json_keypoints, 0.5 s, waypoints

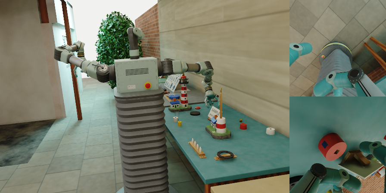R 233 -637 55, -64 6 -76, -76 7 65, 67, tips 0 27 108, 42 25 147, -43 24 147. L 474 400 387, -1 0 -100, 96 -28 -1, 77, tips 0 -27 106, 49 -28 147, -49 -28 146. Base. Camera -1574 149 643, 96 -12 -23, -14 -99 -7
{"right": {"points": [310.3, -644.2, 146.6, 266.2, -639.6, 26.9, 200.0, -633.6, 83.2], "thumb": [0.0, 26.8, 108.0], "index": [42.3, 24.5, 147.0], "middle": [-42.5, 24.1, 146.9]}, "left": {"points": [475.1, 399.8, 506.5, 520.8, 386.2, 386.2, 428.0, 413.5, 386.8], "thumb": [0.0, -26.7, 106.1], "index": [48.8, -27.5, 146.7], "middle": [-49.0, -28.2, 146.4]}, "base": [0.0, 0.0, 0.000]}

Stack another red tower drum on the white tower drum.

{"right": {"points": [310.5, -643.5, 141.5, 266.7, -639.7, 21.7, 200.5, -633.8, 77.5], "index": [42.5, 24.7, 147.0], "middle": [-42.6, 24.2, 146.8]}, "left": {"points": [474.8, 399.7, 506.7, 520.0, 386.2, 386.4, 428.2, 413.2, 387.0], "thumb": [0.0, -25.7, 104.1], "index": [48.6, -27.5, 146.6], "middle": [-48.8, -28.2, 146.3]}, "base": [-0.1, 0.1, 0.000]}
